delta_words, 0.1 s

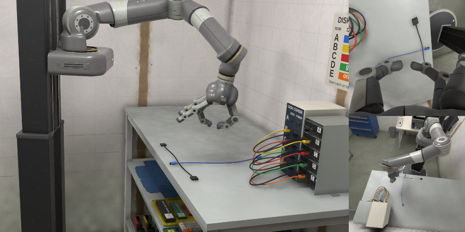R 162 437 1515, -14 98 16, -98 -16 9, 17, tips 0 -21 158, 30 124 157, 0 19 160, -30 124 157. Base. Camera 613, 1 26 97, 100 -5 0

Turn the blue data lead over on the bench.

R left 28 down 25 away 12 tipaway 7 cw 17 tipright 2 open 1t500500500i500500500m500500500r500500500 B500500500
